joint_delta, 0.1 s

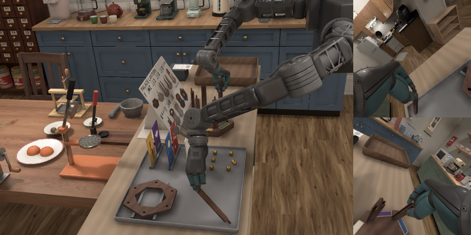R joints 89 24 -114 85 -81 102 10, 472 -173 170, -1 1 -100, -63 -77 0, 10, tips 15 35 125, 24 60 125, 6 60 125, -10 43 56. L joints 94 58 -124 79 -117 78 -68, 539 553 157, -12 1 -99, -11 -99 0, 2, tips 15 -33 125, 16 -57 125, 7 -44 68, -10 -42 60. Torso joints 513. Base. Camera 435 1578 988, 13 -87 -48, -99 -11 -7

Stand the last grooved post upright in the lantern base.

R500500500500500500500519t500490499i499508500m500508500r500497506 L546545494562507583455498t501495499i501505499m500500501r500500500 B500500500
